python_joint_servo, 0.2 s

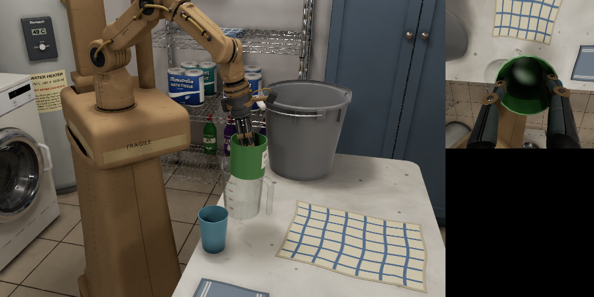R joints -27 44 78 -2 54 45, 419 224 255, 11 22 -97, 77 -64 -6, 55, tips 0 -26 131, 10 43 130, -10 43 130. Torso joints 522. Camera 1192 -298 693, -78 45 -44, 50 86 -1
arm.servo_j([-0.474, 0.777, 1.364, -0.041, 0.943, 0.792])
arm.gripper.move(0.055)
arm.move_thumb(0.000, -0.026, 0.131)
arm.move_index(0.010, 0.043, 0.130)
arm.move_middle(-0.010, 0.043, 0.130)
torso.move(0.522)

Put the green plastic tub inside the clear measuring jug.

arm.servo_j([-0.537, 0.681, 1.553, 0.029, 0.817, 0.764])
arm.gripper.move(0.099)
arm.move_thumb(0.000, -0.052, 0.127)
arm.move_index(0.010, 0.064, 0.123)
arm.move_middle(-0.010, 0.060, 0.125)
